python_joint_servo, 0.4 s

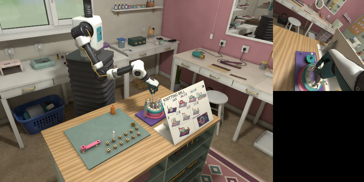R joints 26 6 92 22 -80 -21, 566 -208 969, 6 3 -100, 91 40 6, 0, tips 15 38 124, 16 54 125, 6 45 63, -10 43 56, -22 42 51. Torso joints 446. Base. Camera 753 -1387 1672, -22 83 -51, 96 27 2
arm.servo_j([0.446, 0.105, 1.602, 0.382, -1.389, -0.362])
arm.gripper.move(0.000)
arm.move_thumb(0.015, 0.038, 0.124)
arm.move_index(0.016, 0.054, 0.125)
arm.move_middle(0.006, 0.045, 0.063)
arm.move_ring(-0.010, 0.043, 0.056)
arm.move_little(-0.022, 0.042, 0.051)
torso.move(0.446)
base.move(0.000, 0.000, 0.000)

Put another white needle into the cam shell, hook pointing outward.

arm.servo_j([0.437, 0.104, 1.594, 0.382, -1.373, -0.368])
arm.move_thumb(0.016, 0.046, 0.122)
arm.move_index(0.017, 0.046, 0.122)
arm.move_middle(0.006, 0.045, 0.064)
